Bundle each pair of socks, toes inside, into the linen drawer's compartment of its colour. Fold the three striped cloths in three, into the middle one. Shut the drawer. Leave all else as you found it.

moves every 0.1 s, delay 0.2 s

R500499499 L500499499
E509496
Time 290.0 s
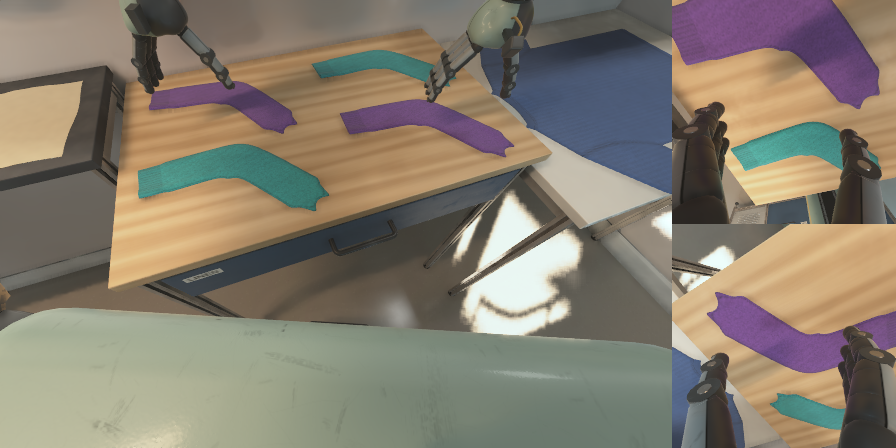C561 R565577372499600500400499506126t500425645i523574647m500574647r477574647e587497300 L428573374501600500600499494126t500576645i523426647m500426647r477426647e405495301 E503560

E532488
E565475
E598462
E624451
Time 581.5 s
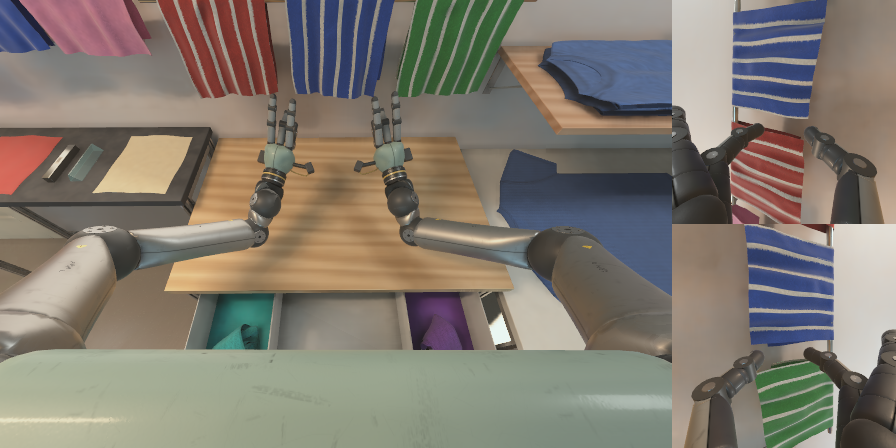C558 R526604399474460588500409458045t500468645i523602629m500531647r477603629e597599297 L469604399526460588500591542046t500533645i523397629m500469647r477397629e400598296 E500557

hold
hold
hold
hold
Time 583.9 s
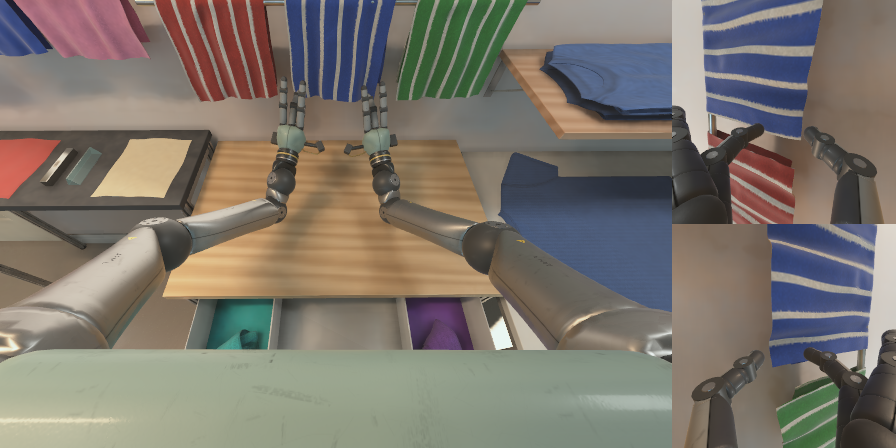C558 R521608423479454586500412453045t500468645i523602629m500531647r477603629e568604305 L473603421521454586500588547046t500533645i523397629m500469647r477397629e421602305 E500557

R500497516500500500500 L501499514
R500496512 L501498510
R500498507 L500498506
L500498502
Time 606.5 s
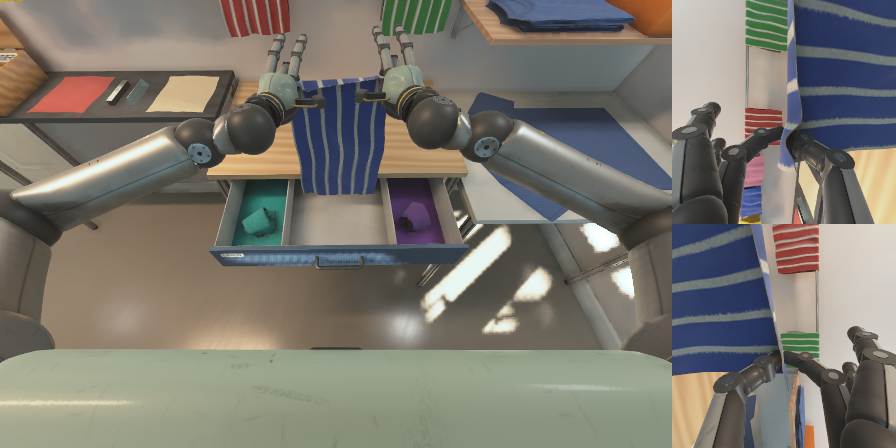C558 R525576394479519596500402519000t500492643i523578645m500504643r477578645e616577297 L476578394520519596500598481000t500507642i523422645m500495644r477422645e384577299 E500557

R500513486498500500500e504501496 L500513485498500500500e497501497
R500511484498500500500 L500511484498500500500
R500509484498500500500 L500510485498500499500
R500511485497500500500 L500511485498500500500
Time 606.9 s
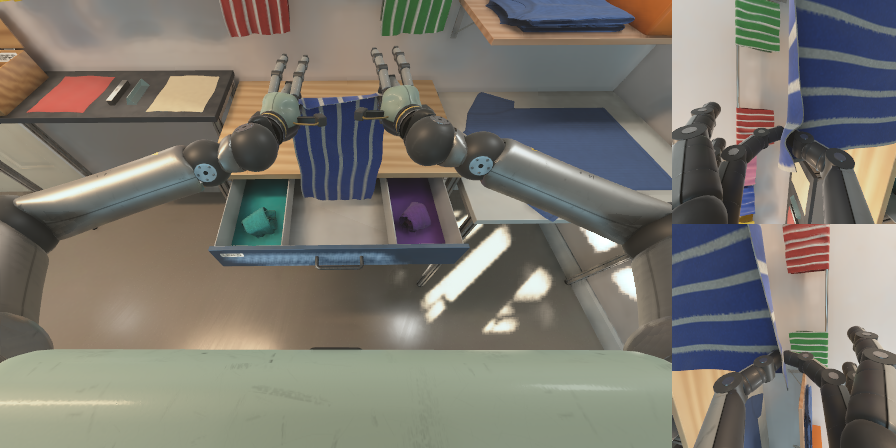C558 R525582389479521595500402522000t500492643i523578645m500504643r477578645e618578294 L476584389520522596500598478000t500507642i523422645m500495644r477422645e382577297 E500557

R500511485 L500511484498500500500
R500511484498500500500 L500511484497500500500
R500513484497500500500 L500513484497500500500
R500513485497500500500 L500513485497500500500
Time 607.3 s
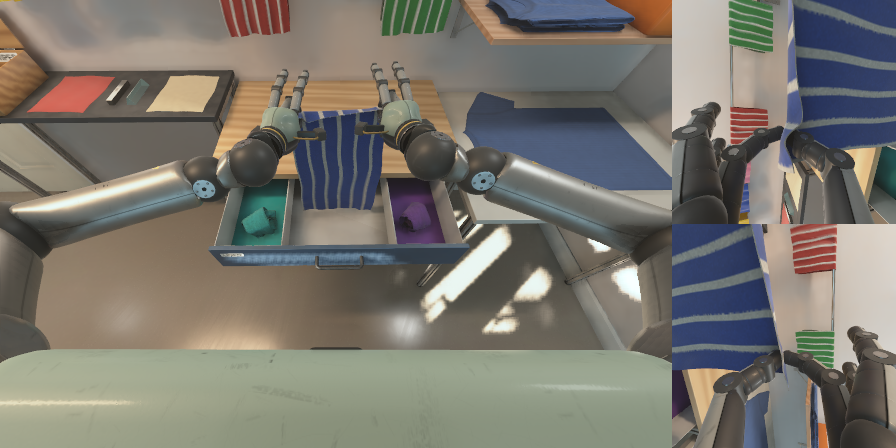C558 R525587383479525594500403526000t500492643i523578645m500504643r477578645e620579292 L476590383521525595500597474000t500507642i523422645m500495644r477422645e381579295 E500557

R500514485497500500500 L500514485497500500500
R500514486496500500500 L500514486497500500500
R500509490 L500509490e500500499
Le501499501
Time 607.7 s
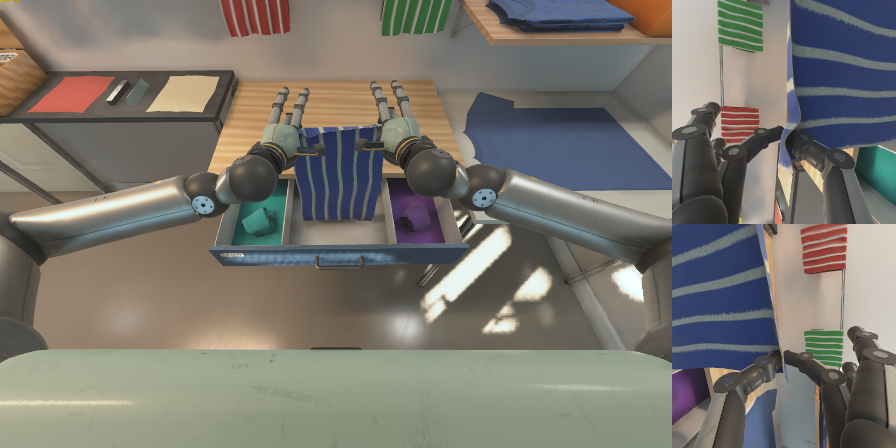C558 R525593378478529593500405530000t500492643i523578645m500504643r477578645e621581290 L476595377521529593500596470000t500507642i523422645m500495644r477422645e380580293 E500557

hold
hold
hold
hold
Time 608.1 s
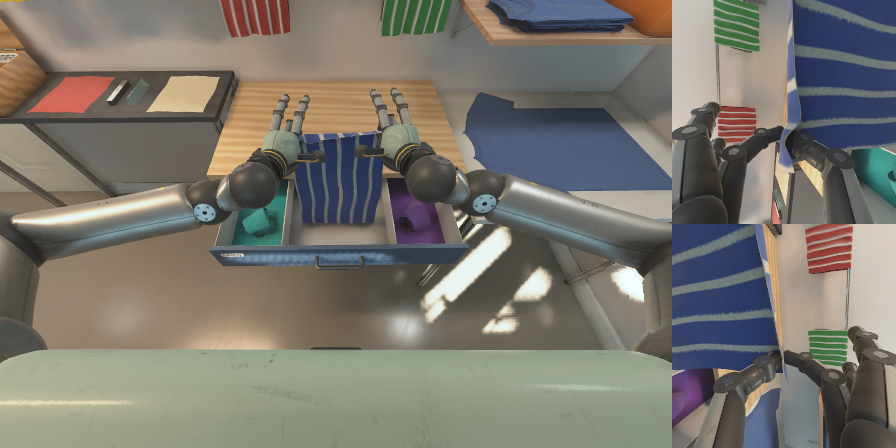C558 R525595376479530593500405531000t500492643i523578645m500504643r477578645e621581289 L476597376520530593500595470000t500507642i523422645m500495644r477422645e380580293 E500557

hold
hold
hold
hold
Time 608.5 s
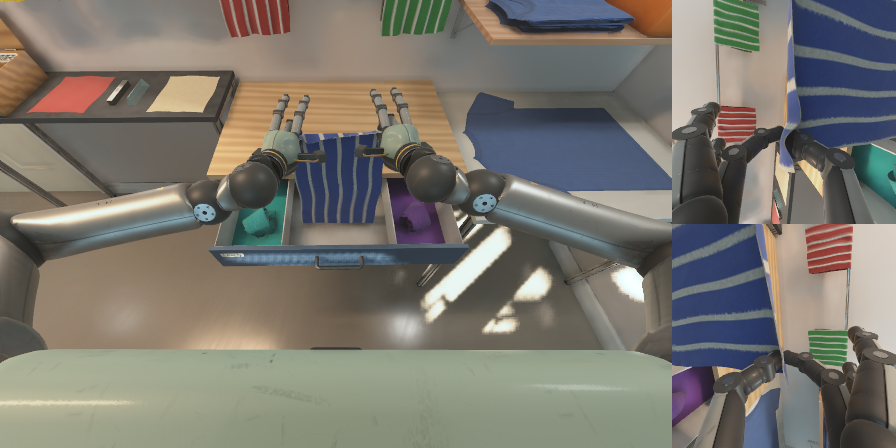C558 R525594376479530593500405531000t500492643i523578645m500504643r477578645e621581289 L476597376520530593500595470000t500507642i523422645m500495644r477422645e380580293 E500557

hold
hold
hold
hold
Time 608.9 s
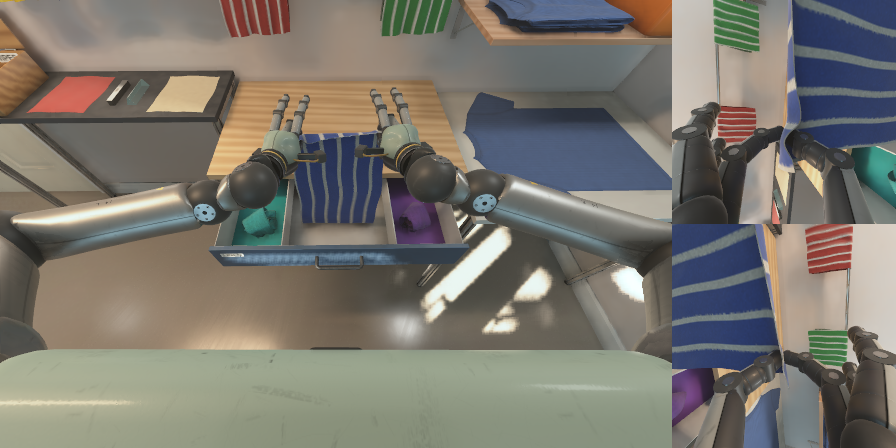C558 R525595376479530593500405531000t500492643i523578645m500504643r477578645e621581289 L476597376520530593500595470000t500507642i523422645m500495644r477422645e380580293 E500557

hold
hold
hold
hold
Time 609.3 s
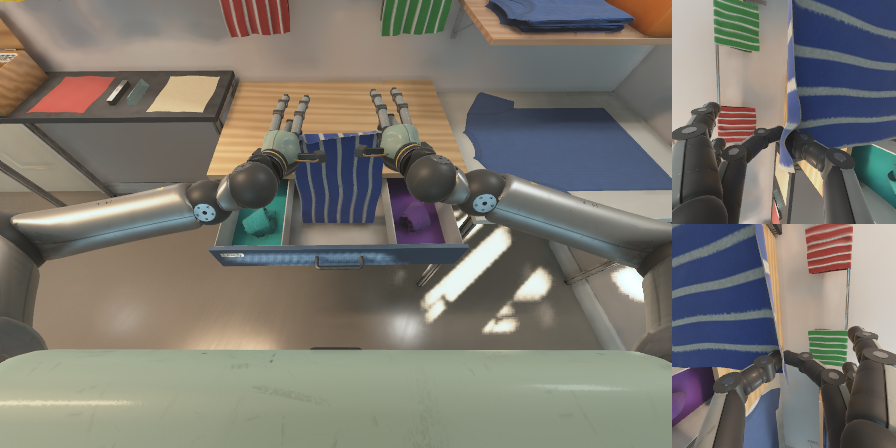C558 R525595376479530593500405531000t500492643i523578645m500504643r477578645e621581289 L476597376520530593500595470000t500507642i523422645m500495644r477422645e380580293 E500557

hold
hold
hold
hold
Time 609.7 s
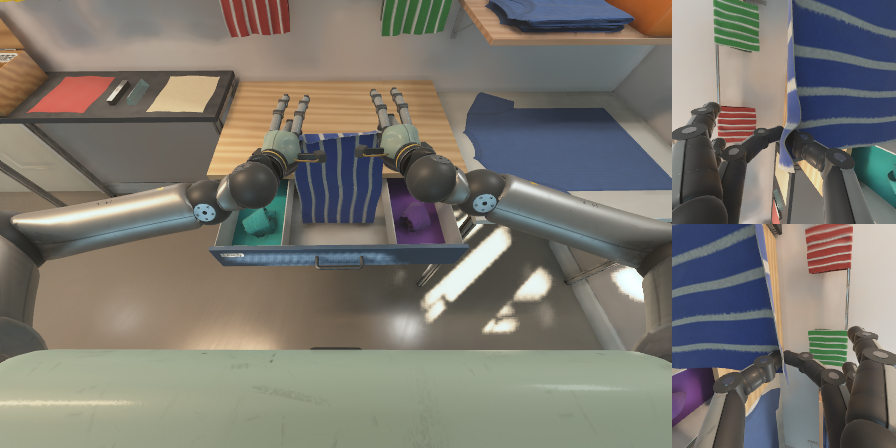C558 R525595376479530593500405531000t500492643i523578645m500504643r477578645e621581289 L476597376520530593500595470000t500507642i523422645m500495644r477422645e380580293 E500557

hold
hold
hold
hold
hold
